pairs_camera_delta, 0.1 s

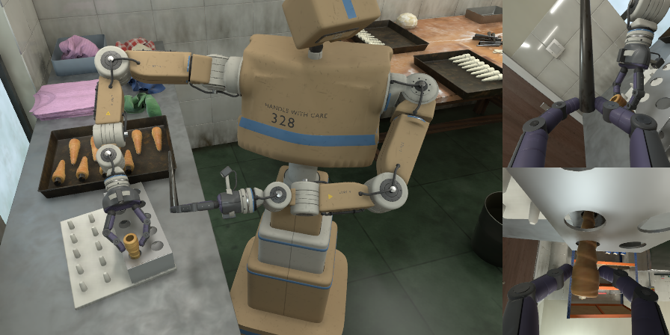R -300 191 955, 33 90 -28, 92 -24 31, 31, tips 0 -25 146, 0 23 146. L -172 97 887, -99 11 -13, -12 8 99, 14, tips 0 17 146, 0 -14 146. Base. Camera 863, 0 -77 -63

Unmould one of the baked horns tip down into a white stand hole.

R: position x=+0 y=+0 z=+0 grip=+16 thumb thumb_x=+0 thumb_y=-7 thumb_z=+0 index index_x=+0 index_y=+9 index_z=+0 | L: position x=+2 y=+12 z=+7 rotation rx=+11.1 ry=-4.6 rz=+0.9 grip=-14 thumb thumb_x=+0 thumb_y=-16 thumb_z=-7 index index_x=+0 index_y=+21 index_z=-10 | base forward=+0 left=+0 turn_left=+0.0
